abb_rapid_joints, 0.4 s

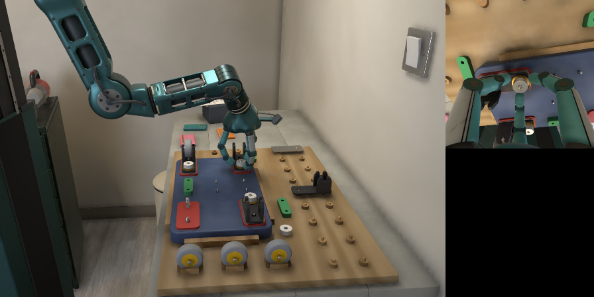R joints -16 11 90 28 -71 134, 464 163 877, 0 0 -100, -50 -87 0, 37, tips 0 -27 152, 23 13 152, -23 13 152. Torso joints 788. Base. Camera 497 -789 1323, -8 91 -40, 100 8 -1
MoveAbsJ [-16.3,11.0,89.6,27.9,-71.4,134.2], vmax, fine, tool0;
g_MoveTo 37.1;
Set_thumb [0.0,-26.9,152.1];
Set_index [23.1,13.4,151.8];
Set_middle [-23.4,13.5,152.2];
Set_torso [788.4];
Set_base [0.0,0.0,0.0];

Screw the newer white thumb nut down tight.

MoveAbsJ [-16.3,10.8,89.8,27.8,-71.4,134.3], vmax, fine, tool0;
g_MoveTo 21.4;
Set_thumb [0.0,-16.9,152.1];
Set_index [15.1,8.3,151.8];
Set_middle [-14.4,8.5,152.2];
Set_base [-0.2,0.0,0.0];
